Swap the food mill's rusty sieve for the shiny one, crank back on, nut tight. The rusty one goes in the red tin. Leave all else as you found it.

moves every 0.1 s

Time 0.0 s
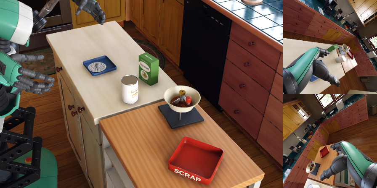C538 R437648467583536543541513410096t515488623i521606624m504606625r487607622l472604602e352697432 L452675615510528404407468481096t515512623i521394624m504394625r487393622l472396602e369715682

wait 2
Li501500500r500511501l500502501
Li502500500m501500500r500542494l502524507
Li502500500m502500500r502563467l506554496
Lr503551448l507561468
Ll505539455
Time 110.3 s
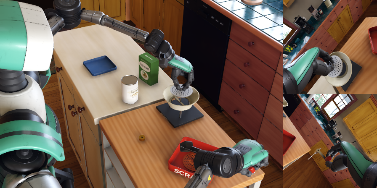C538 R580685405543590511560462570010t514532624i524558625m505556625r490543556l478541551e490657317 L545701518500600501401500489005t515463624i523444625m505442625r490457556l478458551e442639545

L500506500e501498500
L500505499
hold
hold
hold
hold
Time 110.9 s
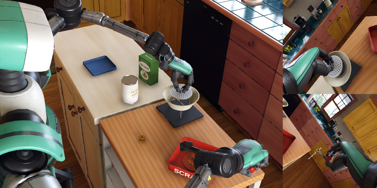C538 R580685405543590511560462570010t514532624i524558625m505556625r490543556l478541551e490657317 L545703518500600501401500489005t515463624i523444625m505442625r490457556l478458551e443638545

R498499506 L500504500
R496500515499500502500 L500509500
R492500530499500504500 L500515500
R489500541498500505500e523501523 L499520501
R487499550498500506500 L499518501499501500500m500511495
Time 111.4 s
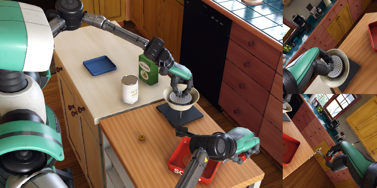C538 R576685419538592509562467571010t514532624i524558625m505556625r490543556l478541551e496658323 L545709518500600501401500489005t514463624i523444625m505442625r490457556l478458551e444640545

R486499554498500507500 L500515500
R485500555498500507500 L499511500
R485500555499500507500 L500508499t501487495i499507498m500508496
R485499555499500507500e523498544 L500504500500499500500t500495499i500502500m500503499
R485499555498500507500e521495548 Lt500501500i500499500m500499500
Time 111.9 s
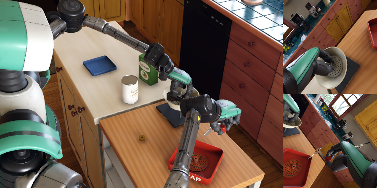C538 R568685448526596506566478572010t514532624i524558625m505556625r490543556l478541551e511659344 L546714518500600500401500488007t514464624i524443625m506442625r490457556l478458551e445643545

R487499552498500506500e517495548 L499500500500499500500t500501500i500498500
R488500547499500506500e512497543 Lt500501500i500498500m500498500
R491499534500500504500e507497531 Lt500502500i500498500m500498500
R494499521500500502500 Lt500506500i500494500m500494500r500501501l500501501
R497499509500500501500 Lt500512500i500487500m500489500r500503503l500500503
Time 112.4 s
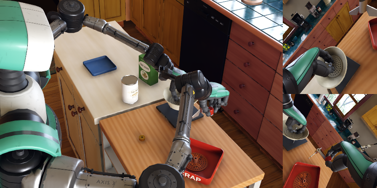C538 R563685466518598504568485572010t515532624i524558625m505556625r490543556l478541551e516657363 L545714518500600500401500488016t514468624i524438625m506436625r490458557l478459552e445643545

Lt501510500i500490500m500492500r500502506l500501504
Lm501495500r500501504l501503504
Lr500500503l501502504
R500499500 Lr500500502l501501504
Lr500500502
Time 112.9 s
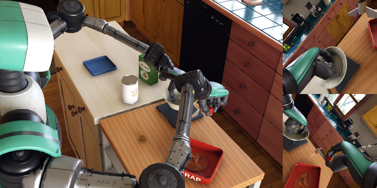C538 R563685466518598504568485572010t515532624i524558625m505556625r490543556l478541551e516657364 L545714518500600500401500488032t515477624i524430625m506429625r490460563l479461558e445643545

Lr500500502
Lr500500502l500500501
L500498500r500500502
L500493500r500500502
L500486500
L500476500e497490500
